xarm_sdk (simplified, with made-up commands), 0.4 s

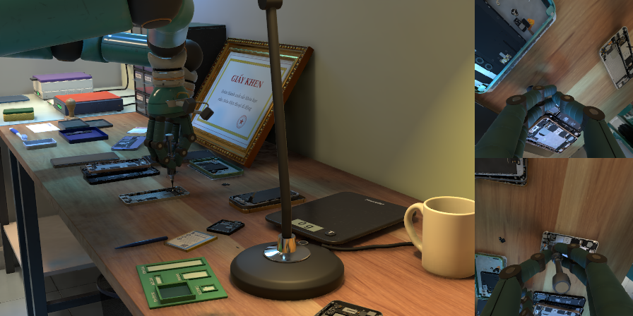R 504 -85 76, 0 0 -100, -98 -22 0, 4, tips 0 -10 145, 12 10 146, -12 12 146. L 549 66 34, -28 -12 -95, -70 -65 29, 0, tips 0 6 145, 12 -4 146, -12 -3 146. Base. Camera 71 -1256 391, 43 87 -25, 90 -45 -2
right.set_servo_cartesian([504.0, -85.3, 75.7, -179.8, 0.0, -77.3])
right.set_gripper_position(26)
right.move_thumb(0.0, -9.9, 145.2)
right.move_index(11.5, 9.8, 146.2)
right.move_middle(-11.5, 12.3, 145.6)
left.set_servo_cartesian([548.9, 65.5, 34.0, 163.2, 5.6, -48.7])
left.set_gripper_position(0)
left.move_thumb(0.0, 5.7, 145.1)
left.move_index(11.5, -3.9, 146.2)
left.move_middle(-11.5, -3.2, 146.3)
base.move(0.0, 0.0, 0.0)

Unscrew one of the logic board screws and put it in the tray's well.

right.set_servo_cartesian([502.5, -86.7, 75.2, -179.8, -0.1, -124.7])
right.set_gripper_position(0)
right.move_thumb(0.0, 10.5, 134.2)
right.move_index(11.5, -2.7, 140.2)
right.move_middle(-11.5, -7.2, 136.6)
left.set_servo_cartesian([549.0, 65.5, 33.8, 163.2, 5.6, -48.7])
left.move_thumb(0.0, 3.9, 144.4)
left.move_index(11.5, -2.4, 145.4)
left.move_middle(-11.5, -1.6, 145.9)
